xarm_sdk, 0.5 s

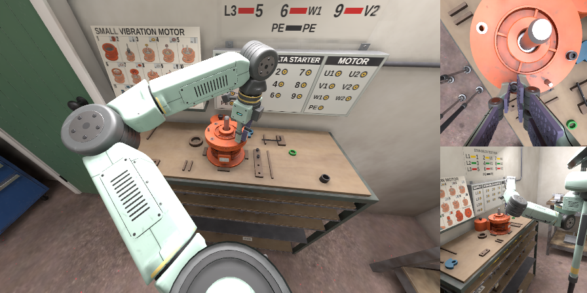R 648 5 162, 7 8 -99, 89 -46 3, 10. Base. Head 9 43. Camera 238 12 494, 72 11 -68, 15 -99 0
arm.set_servo_cartesian([648.4, 5.1, 161.8, 178.4, -6.1, 63.1])
arm.set_gripper_position(69)
base.move(0.0, 0.0, 0.0)
head.move(8.7, 43.2)

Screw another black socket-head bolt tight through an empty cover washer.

arm.set_servo_cartesian([649.6, 6.4, 160.9, 184.9, -4.2, 1.3])
arm.set_gripper_position(49)
base.move(0.0, 0.1, 0.0)
